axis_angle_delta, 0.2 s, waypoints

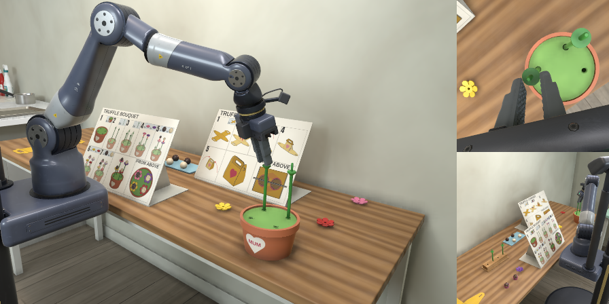R 331 -536 229, 31 -12 -94, -37 -93 -1, 20. Base. Camera -376 -988 475, 75 60 -27, 63 -77 2

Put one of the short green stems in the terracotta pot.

position: 0.0 0.0 0.0; rotation: -0.99 0.10 0.13 0.1; gripper: 2.1
base: 0.0 0.0 0.0
